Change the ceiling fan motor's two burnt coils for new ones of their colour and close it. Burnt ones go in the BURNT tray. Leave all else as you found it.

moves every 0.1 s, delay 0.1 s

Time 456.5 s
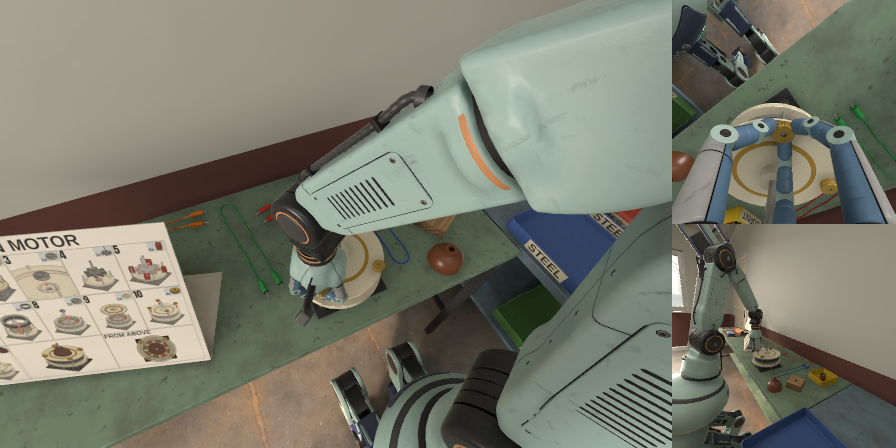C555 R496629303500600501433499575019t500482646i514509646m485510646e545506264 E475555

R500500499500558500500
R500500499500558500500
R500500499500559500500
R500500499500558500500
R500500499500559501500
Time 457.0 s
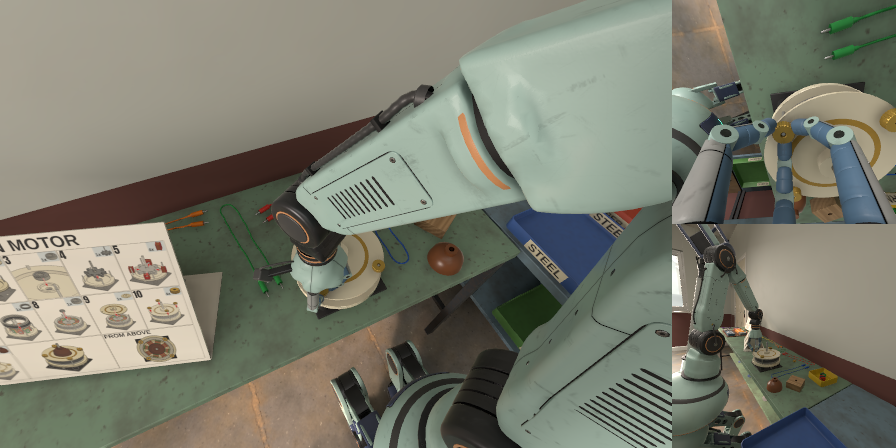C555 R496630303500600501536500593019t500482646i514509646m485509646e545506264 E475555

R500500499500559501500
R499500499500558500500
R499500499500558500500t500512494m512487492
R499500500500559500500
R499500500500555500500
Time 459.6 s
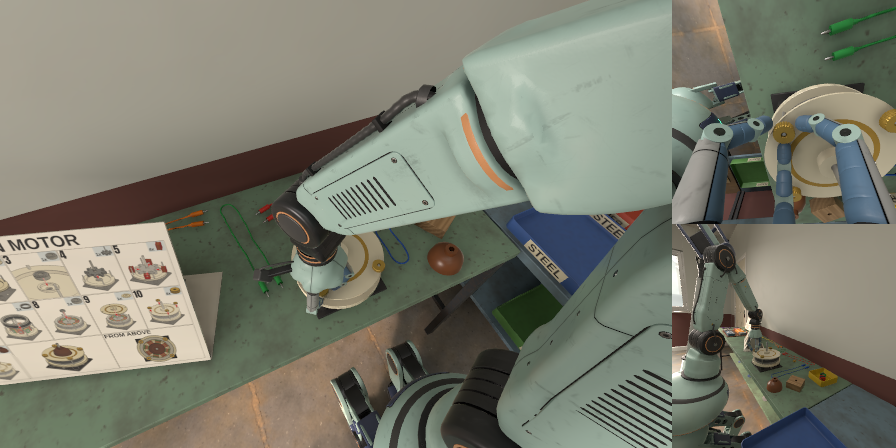C555 R496629303500600501525499597029t500478646i520511646m480512646e545506264 E475555

R500500500500501500500t500504500i496498500m504498500
R500500500500504500500t500504500i496498500m504498500
R500500500500511500500t500504500i496498500m500501500
R500500500500529500500t500501499i497498498m503498498
R500501500500545500500t500506497i491495495m509494495
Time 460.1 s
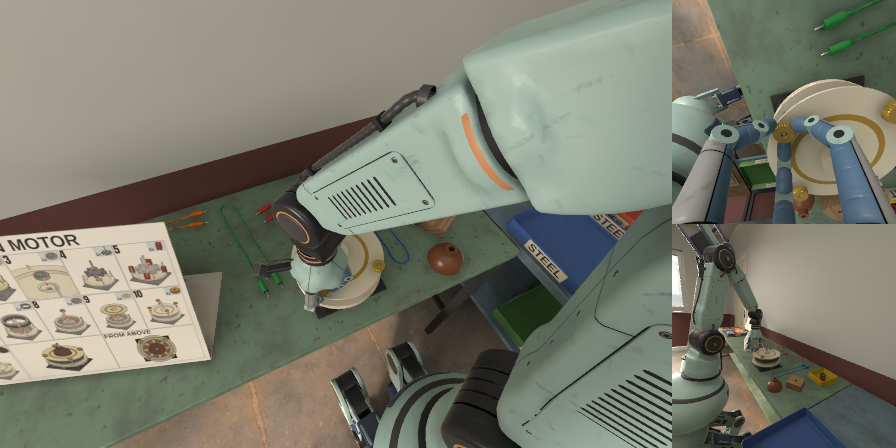C555 R496629303500600501539499592022t500482647i516509647m482511647e545506264 E475555

R500501500500553500500t500511494i485493491m515490492
R501500500500555500500t500512494i483493491m515490492
R501500500500556500500t500507497i487500495m508491495
R500500500500555500500t500507497i485503495m506488495
R500499500500555500500t500509496i482505494m506485494
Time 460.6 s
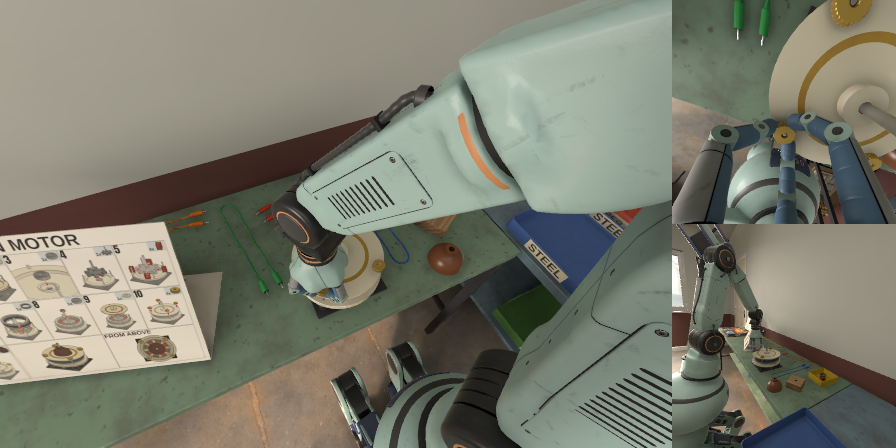C555 R496630303500600500599500517019t500483645i518502645m488514645e545506264 E475555

R501499499500552500500t500510495i480505493m507481493
R501500499500533500500t500511494i479505492m507479492
R499500498500511500500i483500493m505477493
Rt500512494i484501493
hold
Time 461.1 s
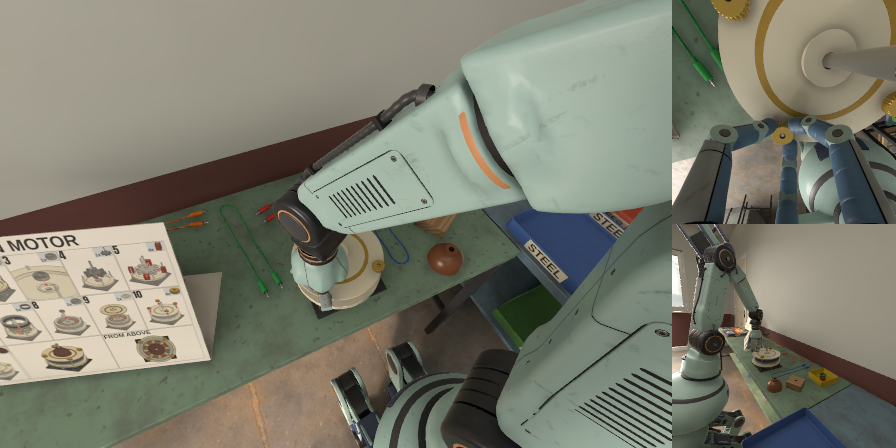C555 R497630303500600500591500458019t500482645i515505645m489515645e545506264 E475555

Ri483503494m505477492
hold
Rt500509496i488498495m510490494
Rt500503499i495500498m505498498
Rt500499500i501500500m501503500
Rt500496500i502502500m499504500
R500500499t500495500i503503500m497504500
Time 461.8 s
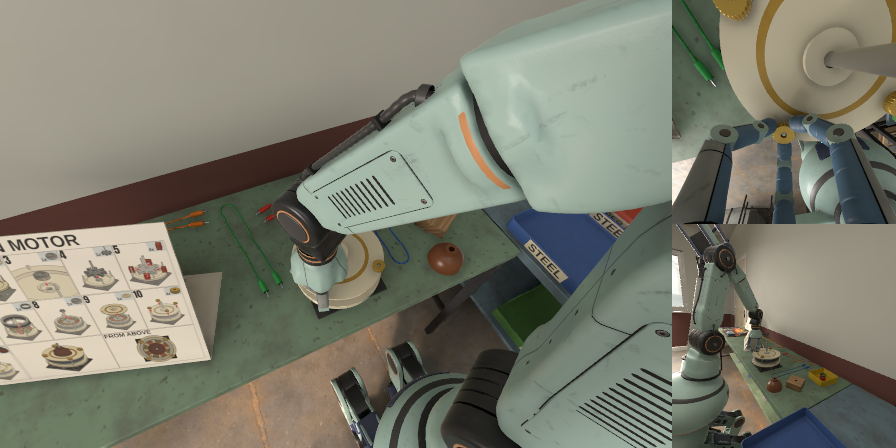C555 R496629303500600500591500458021t500482646i517506646m484510646e545506264 E475555

Rt500490500i506507500m492505500
Rt500493501i507508500m493502500
Ri505506500
Ri502503500
R500498500m499500500
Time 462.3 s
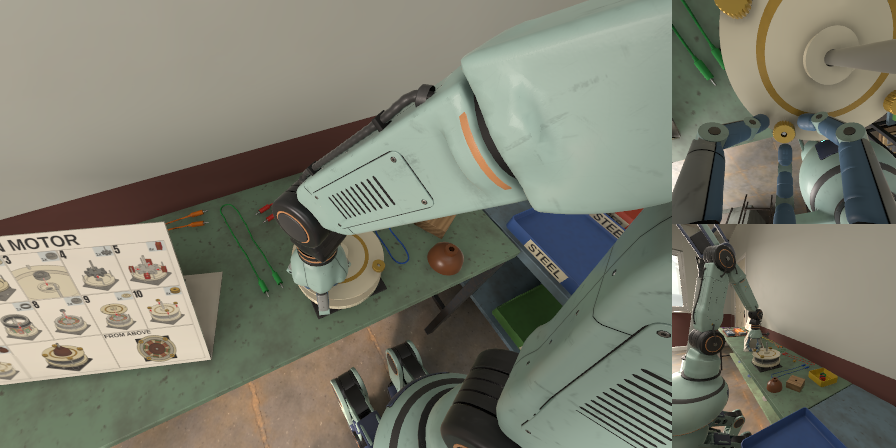C555 R496629303500600500591500458039t500472646i524513646m477515646e545506264 E475555

R500494501i499500501
R500486502500497500500
R500477504500493500500
R500467509500485500500
R500461515500478500500
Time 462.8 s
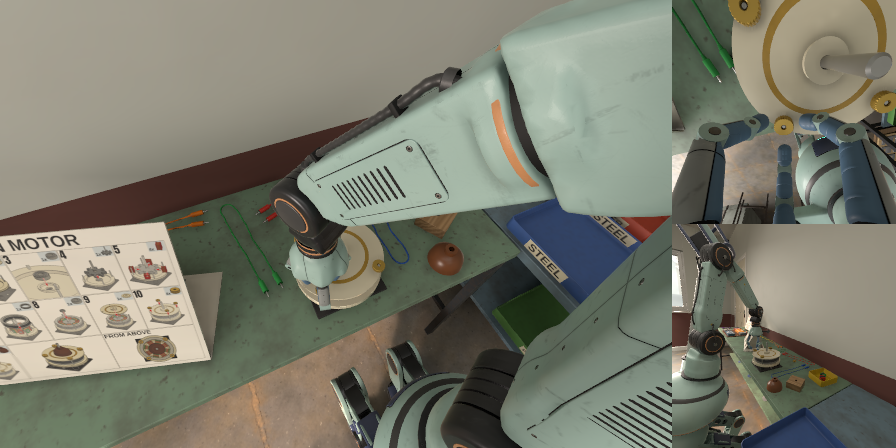C555 R496623304499600500593501463040t500472647i524514647m476515646e549505261 E475555

R499462524500472500500
R499468532500467500500
R499479541500465500500
R500489548500465500500
R500496553500465500500
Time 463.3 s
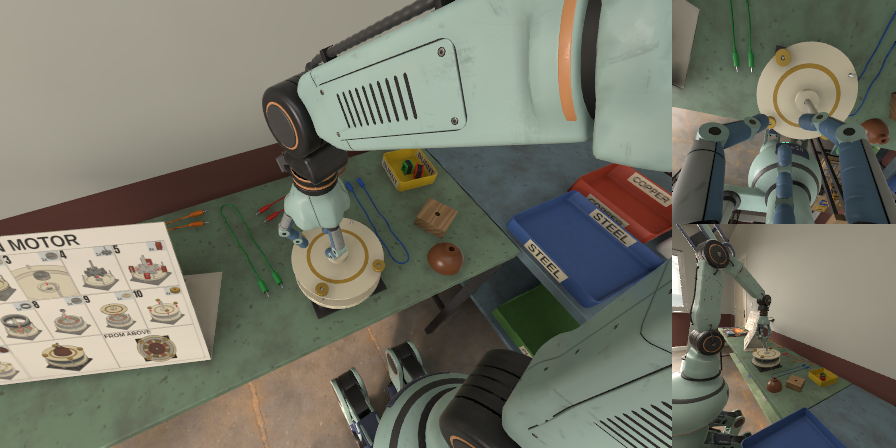C555 R497605319499600500599501517040t500472647i524514647m476515646e549505260 E475555

R499500554501465500500
R499502555501464500500
R500505554501464500500
R500514549501465500500
R500523543501465500500
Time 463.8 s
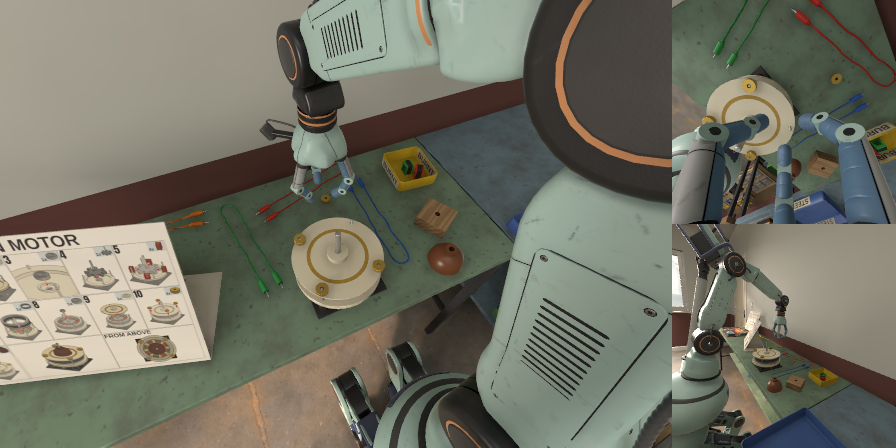C555 R497605348499600499567501574040t500472647i524514647m476515646e537510278 E475555

R500533536501465500500
R499542532501465500500
R499547530501464500500
R499546528501465501500
R500543525501468501500
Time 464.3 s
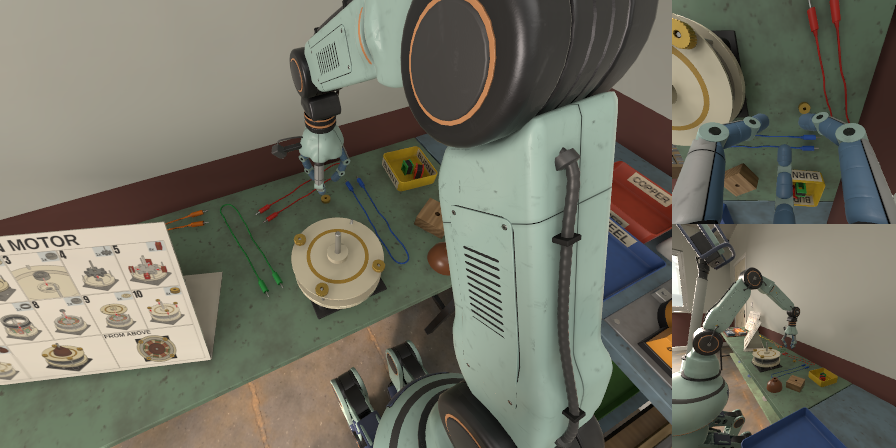C555 R498624368500600499507501600040t500472647i524514647m476515646e530522298 E475555

R500536521501473500500
R500526515501480500500
R500516509501488501500
R500507504
R500502501
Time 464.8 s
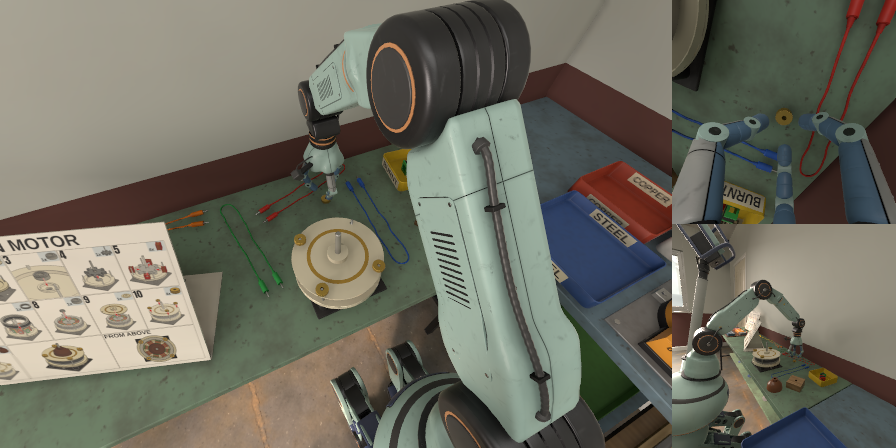C555 R498641379499600500463500593040t500472647i524514647m476515646e526533310 E475555

hold
hold
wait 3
R500503500
R500507499
R500513499
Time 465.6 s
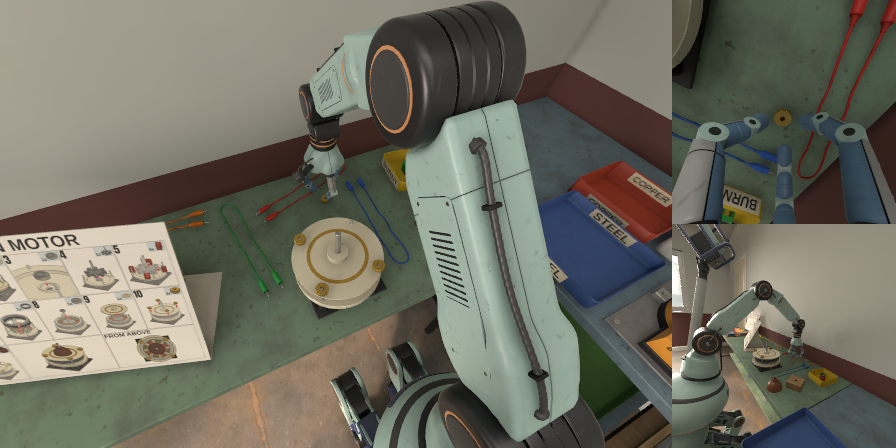C555 R498642379499600500463499593040t500472647i524514647m476515646e526533310 E475555

R501516499
R501515499
R500513500
R500509500
R500505500
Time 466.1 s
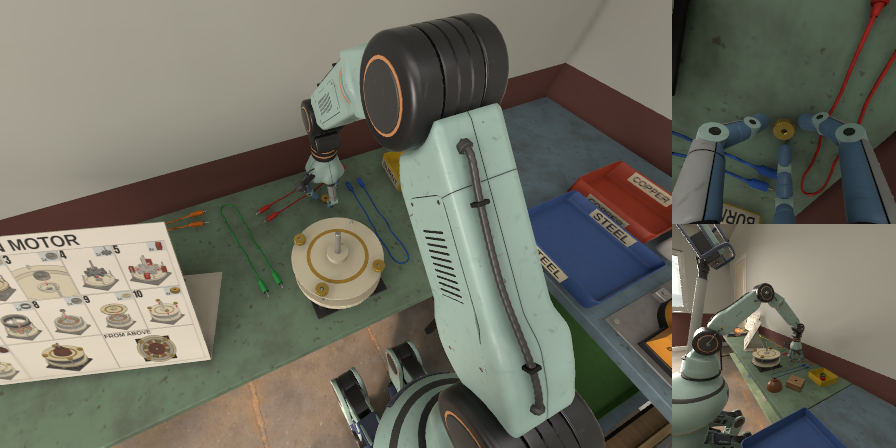C555 R498650379499600500463499593040t500472647i524514647m476515646e525536313 E475555

hold
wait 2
Rt500505500i495497500m503497500
hold
Rt500505500i495497500m504497500
Rt500505500i495497500m504498500
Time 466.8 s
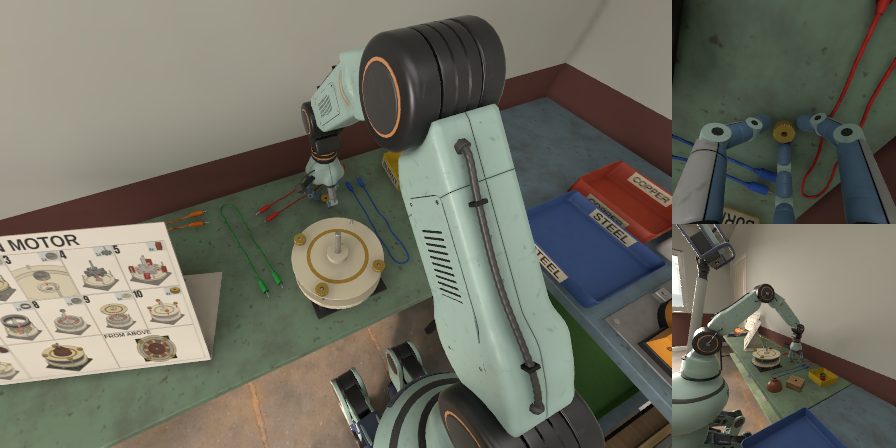C555 R498651379499600500463499593034t500475647i521512647m478513646e525537313 E475555

Rt500505500i495497500m504498500
Rt500505500i495497500m504498500
Rt500505500i495497499m504498500
Rt500501500i499499499m504497500
Rt500504498i493496497m505497498
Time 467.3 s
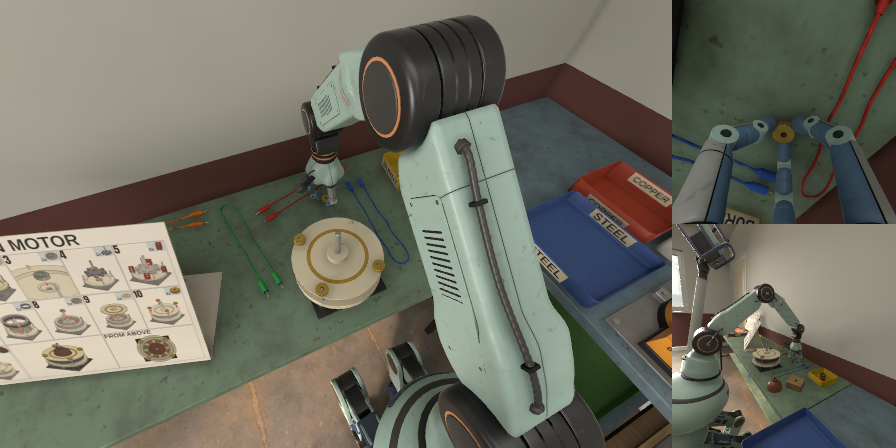C555 R498651379499600500463499593022t500481647i516509647m482510647e525536313 E475555

Rt500509496i487492493m511493494
Rt500510495
Rm511494494
Ri488494494
Rt500508496
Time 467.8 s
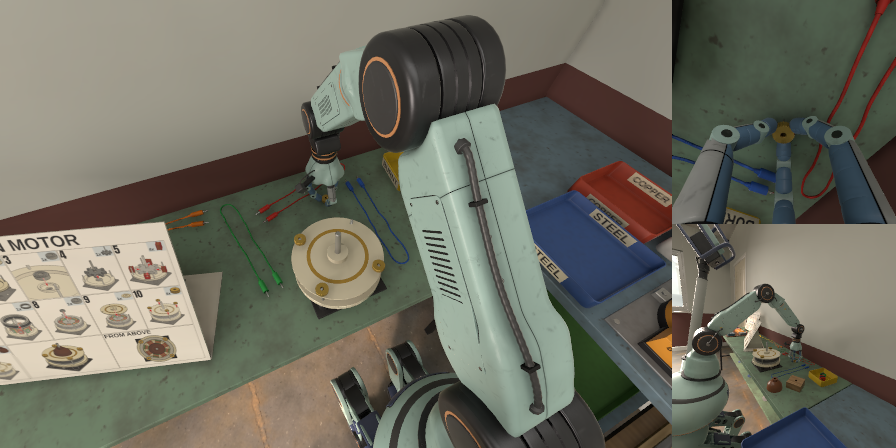C555 R498651379499600500463499593019t500483646i514508647m483509646e525537313 E475555

hold
hold
R500497500
R500493500500499500500
R500487499500495500500
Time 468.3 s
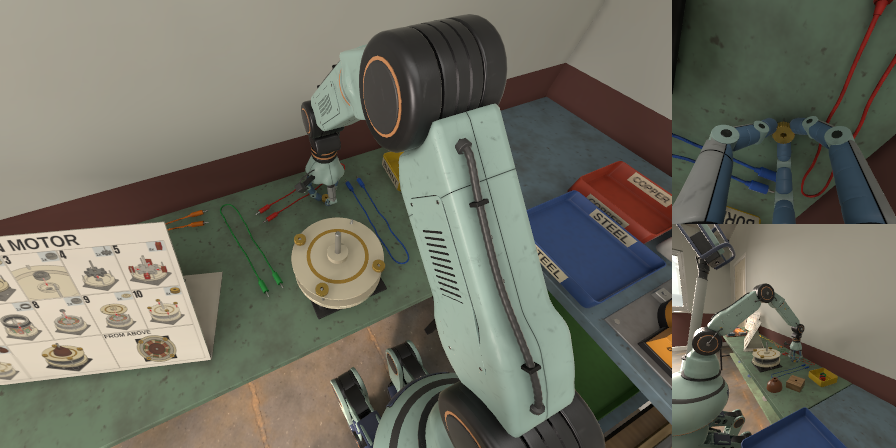C555 R498650379499600500462499593019t500483646i514508647m483510646e525536313 E475555

R501481498500491500500
R502474495500481500500
R503470493500470500500
R504468490500459499500t500509496m512493493
R505467489500451499500t500510495i486493492m514492492
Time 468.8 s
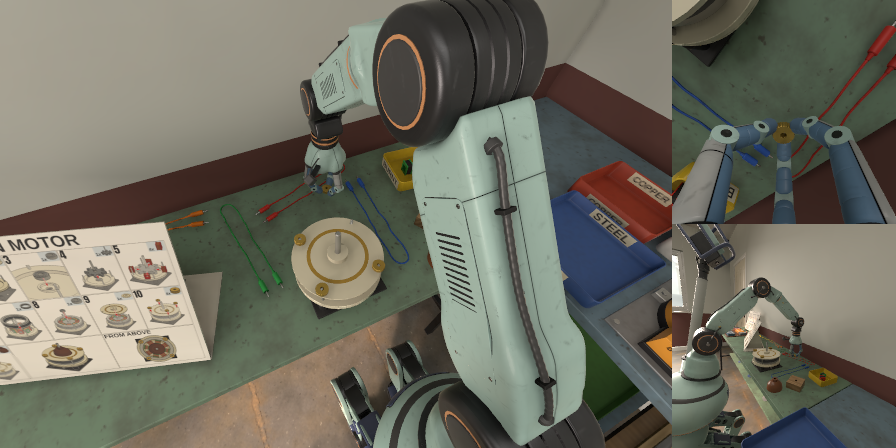C555 R499637376499600501431499572019t500483646i514508647m483510646e527530308 E475555

R506467488500447500500t500511495i484492491m515491491
R507468487500446500500t500512495
R507471485500446500500m516491491
R508476482499446500500
R510483478499445500500
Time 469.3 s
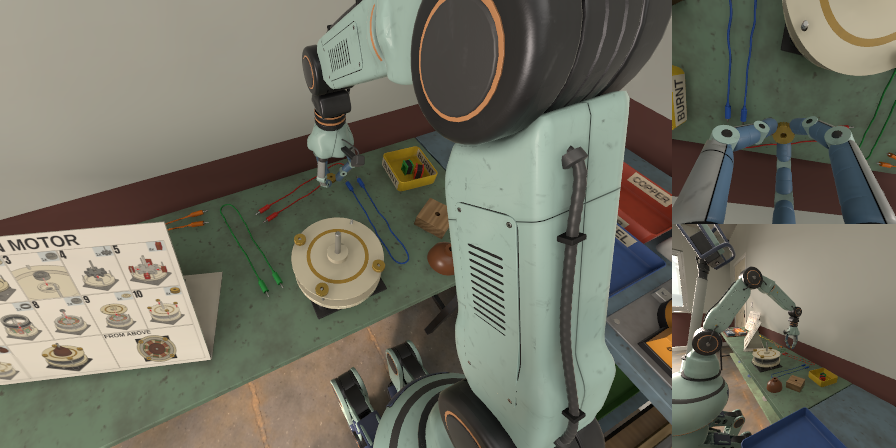C555 R502620368499600501402499480019t500483646i514508646m484509646e532520296 E475555

R512490474500446500500
R514495470500445500500
R515498468500446499500
R514501470500450500500
R512504473500456500500
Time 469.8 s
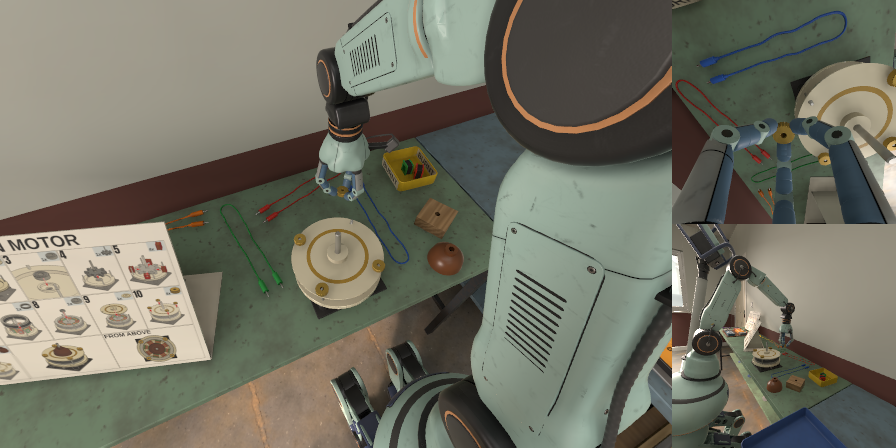C555 R509616353500600501466501406019t500483646i514508646m484509646e537512283 E475555

R510506480500466500500
R507507486500476500500
R503507493499487499500
R501506497t500508496i489495494m511493494
hold
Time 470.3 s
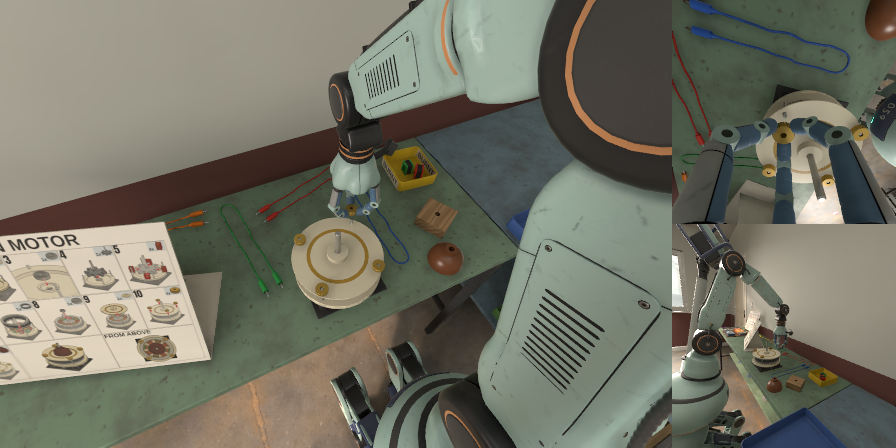C555 R513619344500600500513500401019t500483646i514508646m484509646e540509276 E475555

hold
hold
hold
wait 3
R500504500
R501508500
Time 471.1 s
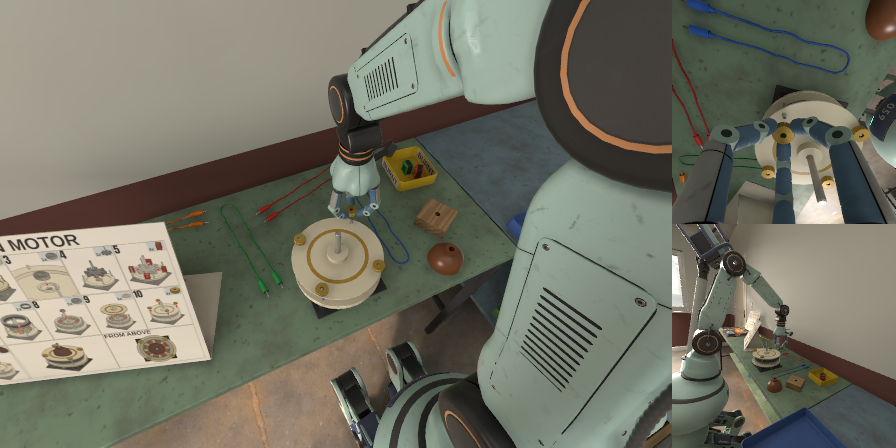C555 R513620344500600500513500401019t500483646i514508646m483509646e540509277 E475555

R501511500
R501513500
R501512499
R501510499
R500507500
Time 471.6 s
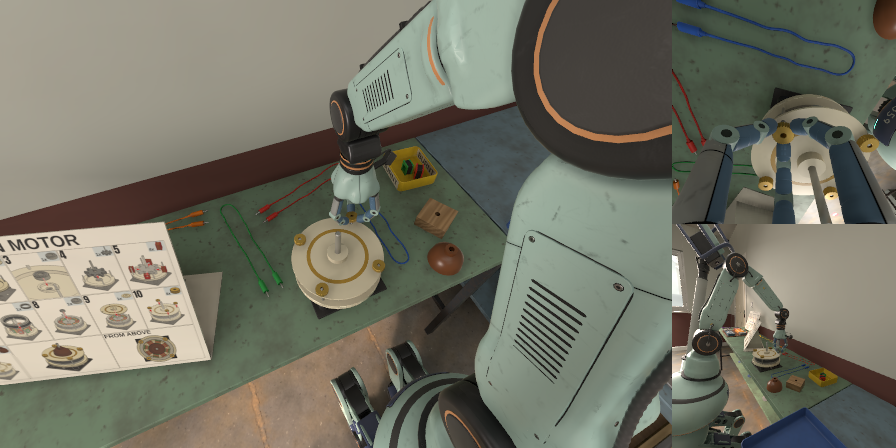C555 R514626344500600500513500401019t500483646i514508646m483509646e539511279 E475555

R500506500t500509496m513494494
Ri490495495m512495494
Ri489495495
Rt500510496i488494494m513493493
Rt500511495i486493493m515492492
Rt500512494i484492492m516491491
hold
R499500499500503501500
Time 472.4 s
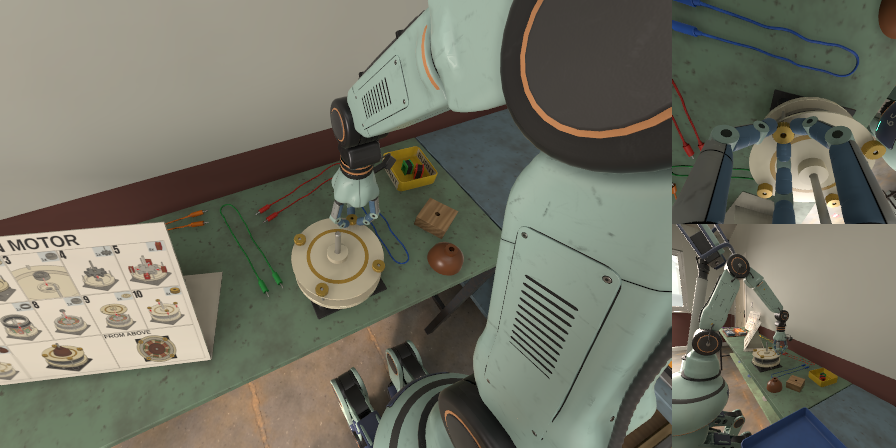C555 R514628344500600500513500401019t500483646i514508646m484509646e538511281 E475555

R499500499500523500500
R498500499500544500500
R498500499500554500500
R499500500500559500500
R499500500500560500500
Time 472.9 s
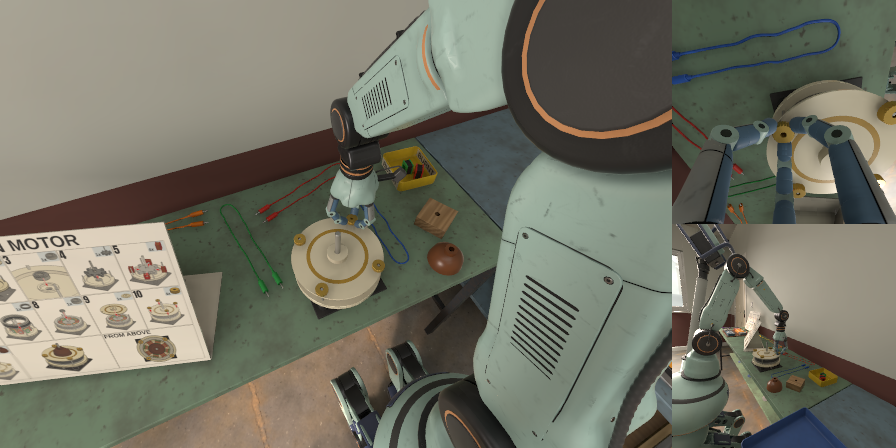C555 R513628344500600500459500409019t500483646i515507647m485510645e538511280 E475555

R499500500500560500500i482494491m514491492
R499500500500560500500
R499500500500560500500
R499500501500560500500
R499500501500559500500
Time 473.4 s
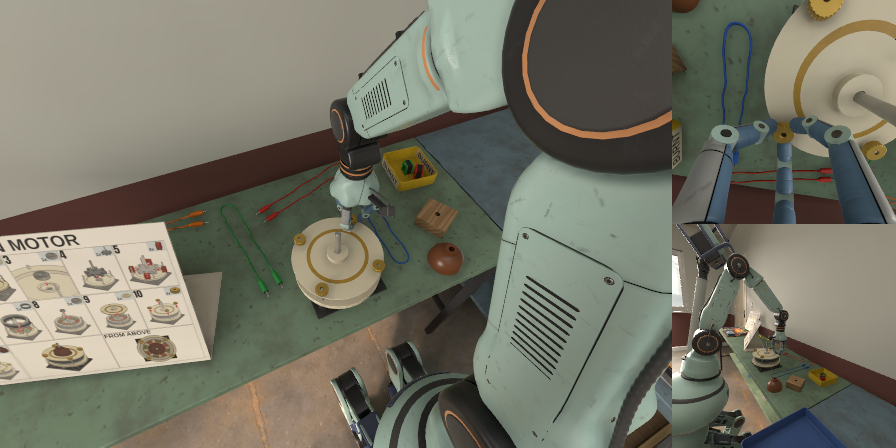C555 R513628344500600501400500498019t500483646i515507646m484510645e538511280 E475555

R499500501500560500500
R500500501500559500500
R500500500500559500500
R500500500500560500500
R500500500500559500500i482495492m514490492
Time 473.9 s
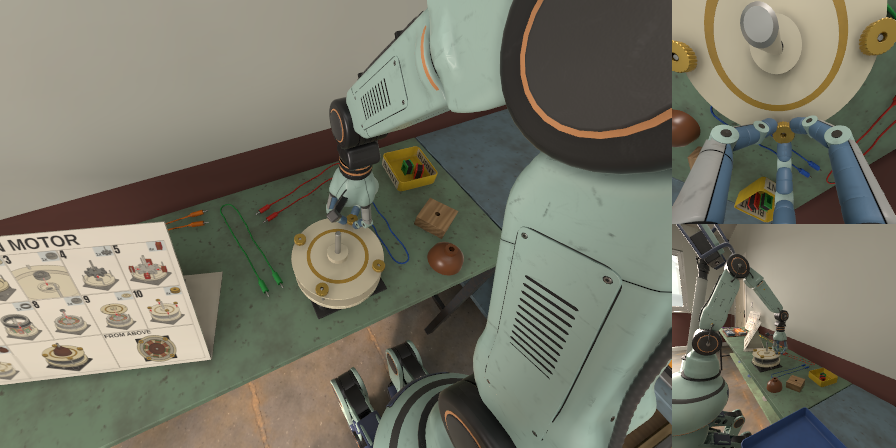C555 R513628344500600500455499589019t500483646i515507646m484510646e538511281 E475555

R501500500500559500500
R501500500500560500500
R501500500500560500500
R501500499500559500500
R501501499500560500500
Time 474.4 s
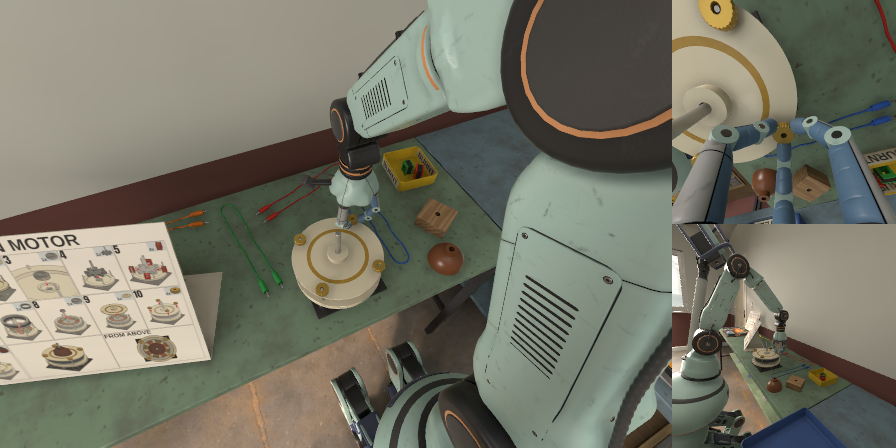C555 R513628344499600501561500579019t500483646i514508647m484509646e539511281 E475555

R501501499499559500500
R500500499499559500500
R500500498499559500500
R500501498500559500500i482493491
R500501498500559499500
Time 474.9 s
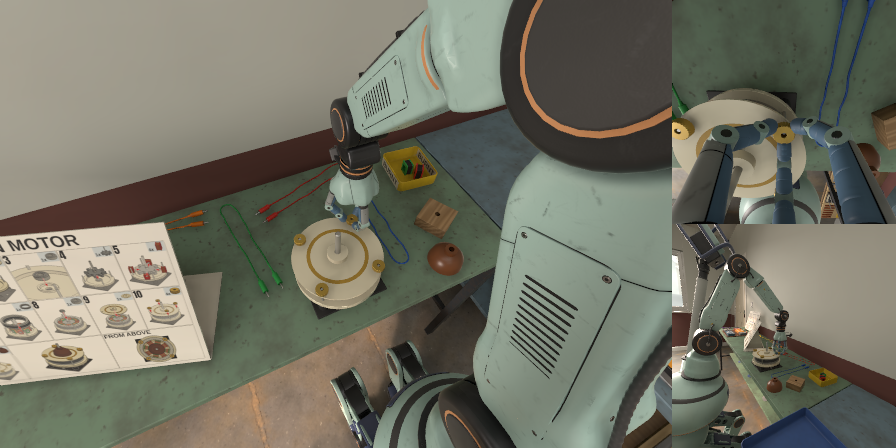C555 R513628344499600501598501479019t500483646i515509647m484510646e538511281 E475555

R499500498499555500500
R499500498499534500500
hold
R499501498500502500500
hold
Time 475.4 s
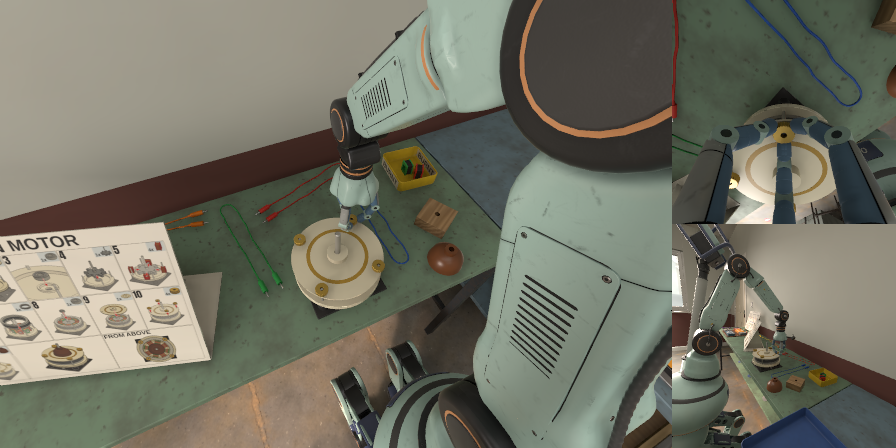C555 R513628344500600500557501418019t500483646i515508647m484509646e538511281 E475555

hold
R499500499t500506498i490497496m507495497
R499500499500495500500t500501500i499500500m501500500
R499500498500474500500t500498500i502501500m498501500
R499500498500452500500t500496500i504502500m497502500
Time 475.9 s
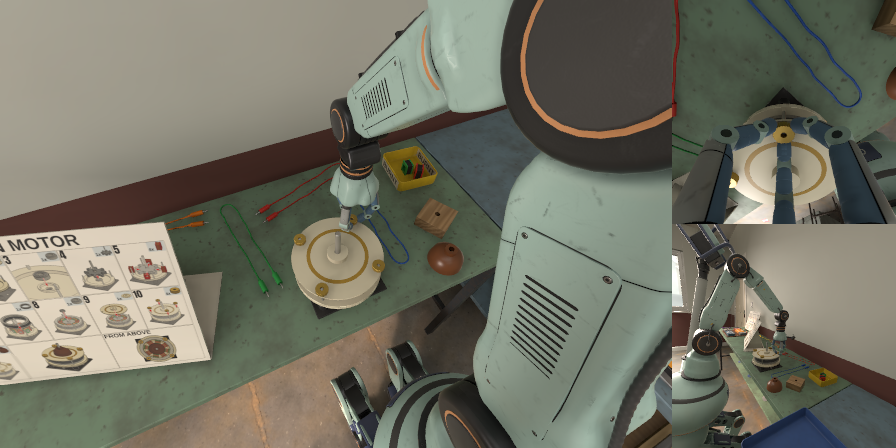C555 R513628344500600501562501422021t500482646i516509647m483510646e538511281 E475555

R499500499499441500500t500496499m496502499
R499500500499440500500m498501500
R500500500500441501500t500499500
R500500500500441501500
R500500500500441500500t500499500i503502499
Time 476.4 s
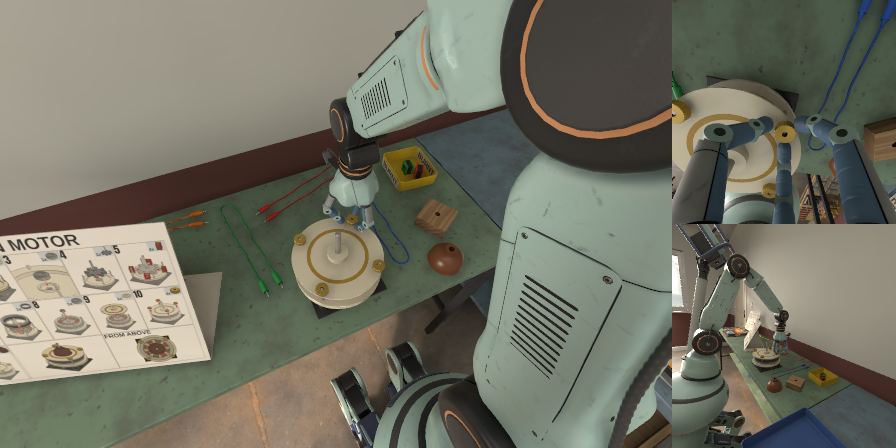C555 R513628344499600500598501518029t500478646i519511647m480512646e538511281 E475555

R500500500500441500500t500499500m499500500
R500500500500441500500
R500500500500442500500t500499501i501501500m499501501
R500500500500440501500
R500500500500440501500
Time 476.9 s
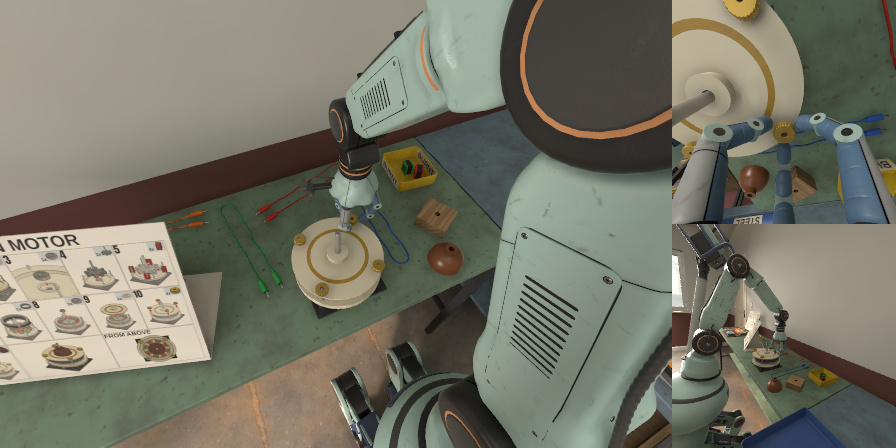C555 R513628344500600500527500596032t500476646i522512646m479512646e538511281 E475555

R500500500500442500500
R500500500500441500500
R500500500500442500500
R500500500500441500500
R500500500500441500500
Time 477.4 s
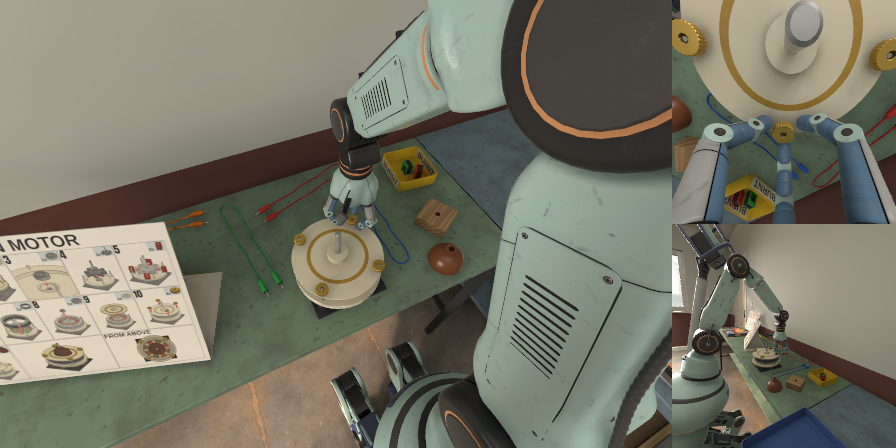C555 R513628344499600500426499567033t500476647i522513646m479512647e538511281 E475555

R500500500500440500500
R500500500500441500500
R500500500500441500500
R500500500500441500500
R500500500500441500500
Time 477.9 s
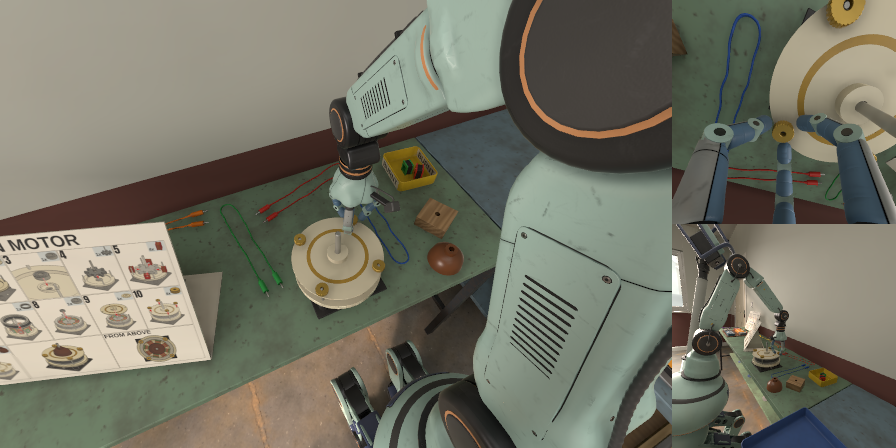C555 R513628344500600500408500462033t500476647i522513646m479513647e538511281 E475555

R500500500500442501500
R500500500500441501500
R500500500501441500500
R500500500501445500500
R500500500500466500500
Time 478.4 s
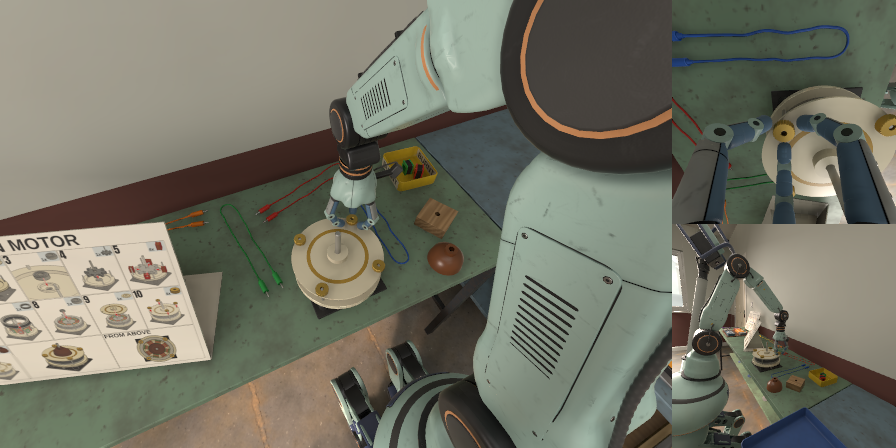C555 R513628344500600501492501400033t500476647i522513646m479512647e538511281 E475555

hold
hold
R500500500500500500500
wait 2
Rt500505500i496498500m505497500
R500500500500501500500
Rt500506500i496498500m505497500
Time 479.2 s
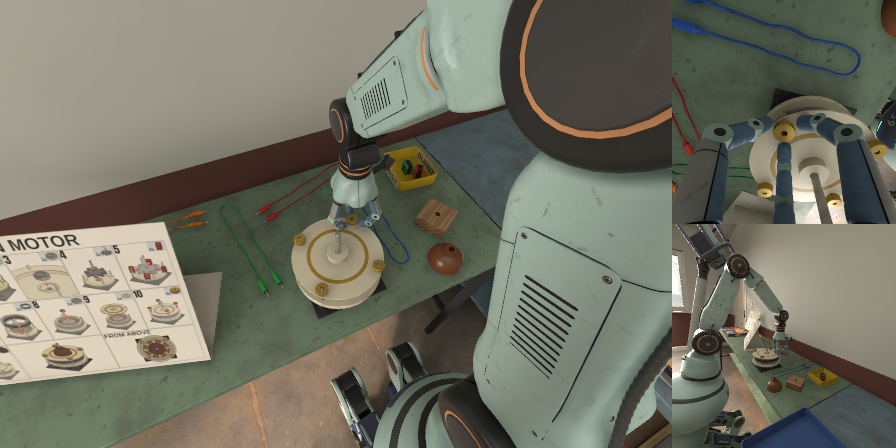C555 R513628344500600500513500401032t500477647i521512646m480512647e538511281 E475555

R500500500500501500500t500506500i496498500m505497500
R500500500500504500500t500500499i496498500m505497499
R500500499500511500500t500500499i498499500m501499499
R501500499500530500500t500507497i494496497m506496496
R501500500500548500500t500513495i489494494m511493494
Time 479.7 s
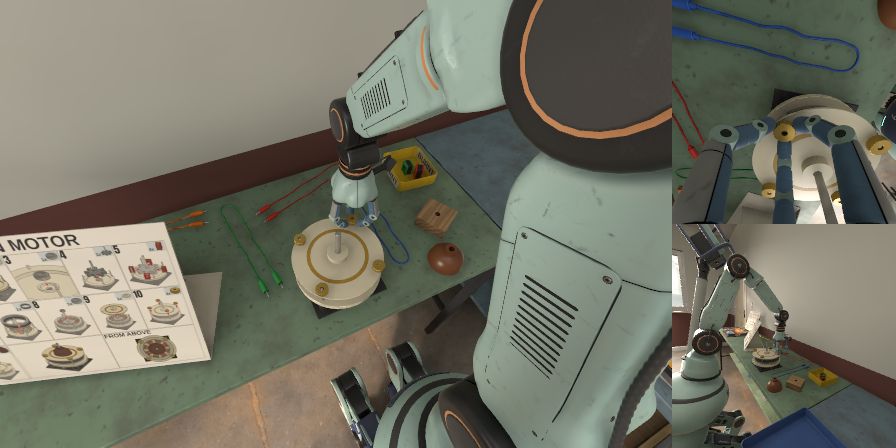C555 R513628344500600500504500400022t500480647i517510647m485509647e538511281 E475555

R500500500500556500500t500513495i488494493m512492493
R500500500500557500500t500513494i486494493m514490492
R500500500500558500500t500514494i485493492m515488491
R499500500499559500500i484493492
R499500499499558500500
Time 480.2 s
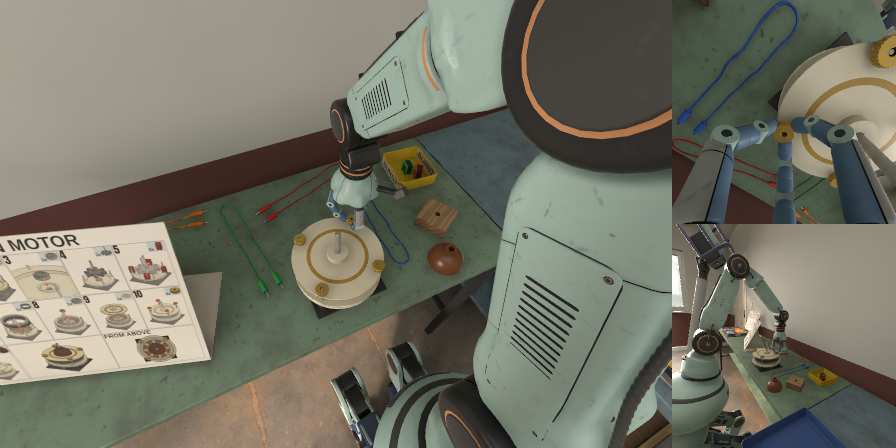C555 R513628344500600501417500444019t500482646i516508646m486510646e538511281 E475555

R500500499500558500500
R500500500500558500500
R500500500500559500500
R499500500500558500500
R499500500500558500500
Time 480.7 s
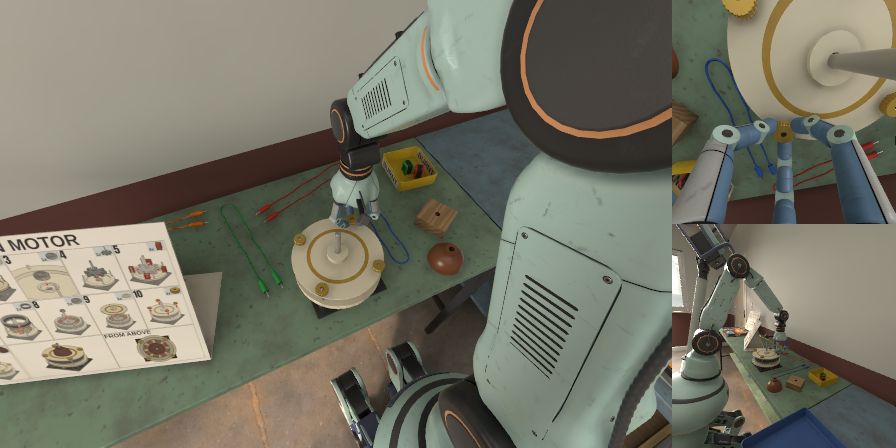C555 R513628344500600501412499548019t500483647i516508646m485509646e538511281 E475555

R500500500499558500500
R500500500499558500500i485494492m515487490
R500500500500558500500
R500500500501559500500
R500500499500559500500
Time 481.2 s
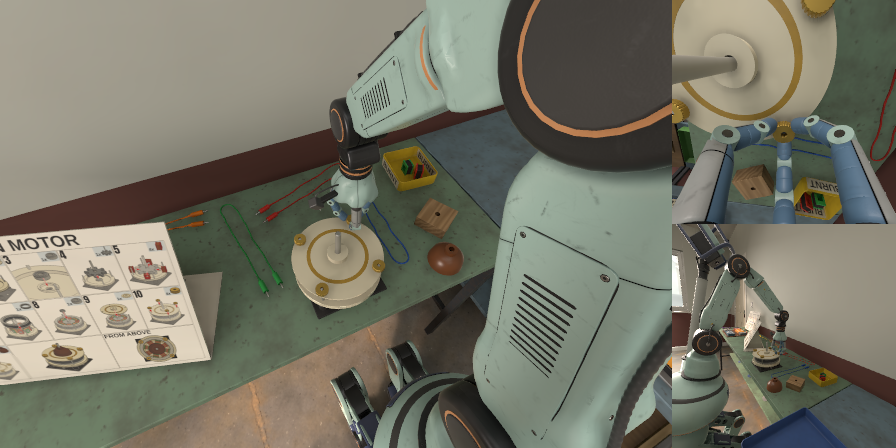C555 R513628344500600500503500600019t500483647i516509646m485509647e538511281 E475555

R500500499500558500500
R500500500500559500500
R500500500500558500500
R500500500500557500500
R500500499500558500500
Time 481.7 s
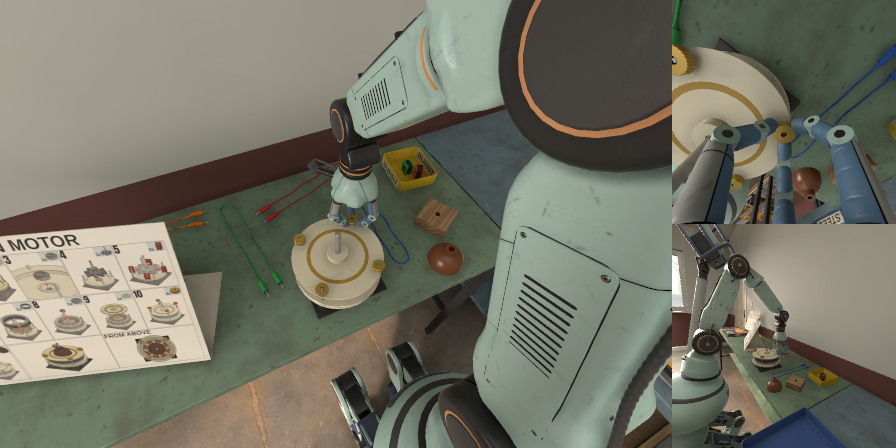C555 R513628344500600500585500552019t500483647i515509646m485509647e538511281 E475555

R500500499500559500500
R500500499500559500500
R500500499500558499500
R500500499500554499500i484494492m515486490
R499500499500533500500
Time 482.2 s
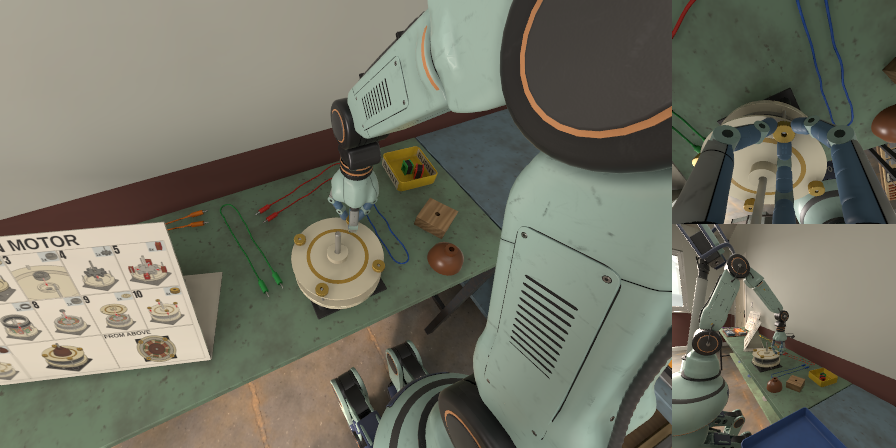C555 R513629344500600500578501438019t500483647i516509646m485509646e538511281 E475555

R499500499500512500500
hold
hold
Rt500510495i488496494m511490493
R500500499500495500500t500504498i496499498m504496498
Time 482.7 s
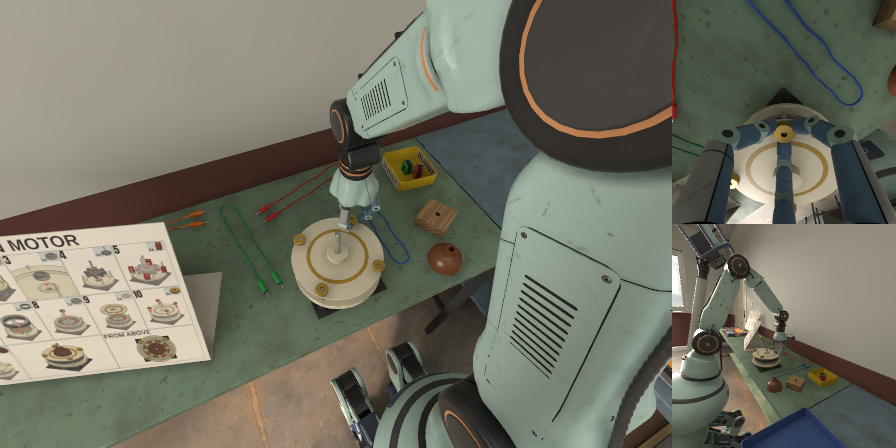C555 R513629344500600501556501417019t500483647i516509646m485509646e538511281 E475555

R499500499500474500500t500499500i501500500m499500500
R499500499500452500500t500497500i503501500m497502500
R500500500500442500500t500495500i504502500m496503500
R500500500500441500500t500494500i505503500m494504500
R500500500500442500500t500496500m496502500
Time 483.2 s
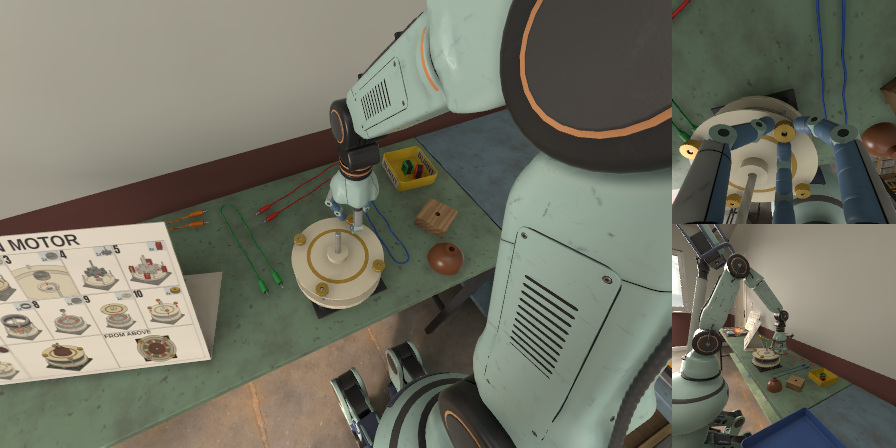C555 R513628344500600501596500474027t500478647i519511646m482511647e538511281 E475555

R500500500500441500500i501501500
R500500500500441500500
R500500500500441500500
R500500500500440500500
R500500500500441500500
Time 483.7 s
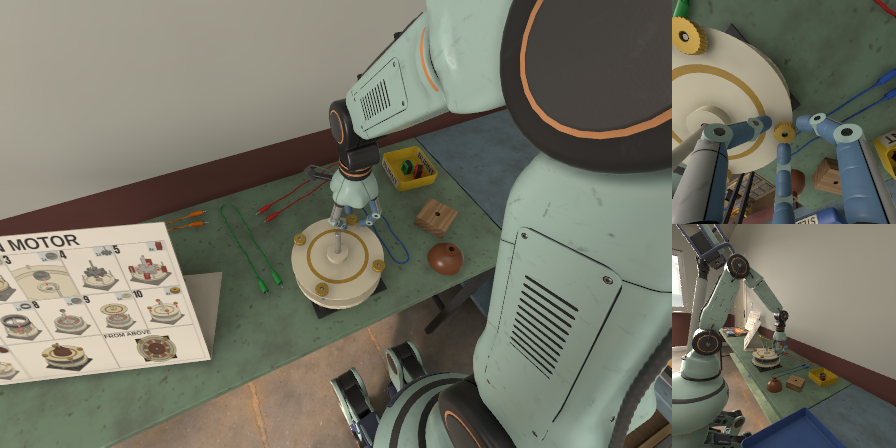C555 R513629344500600501566499575033t500475647i521513646m479512647e538511281 E475555

R500500500499441500500
R500500500499442500500
R500500501500441501500
R500500500500441501500
R500500500500441500500
